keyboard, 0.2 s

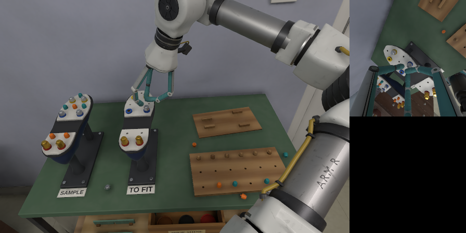R -106 387 501, -37 92 15, 15 21 -96, 14, tips 0 -18 199, -3 -2 188, -16 9 199. Base. Camera 590, -4 67 74, 100 6 0

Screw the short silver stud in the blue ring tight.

> a3 f1 w2 q6 l5 z9 index 7 4 4
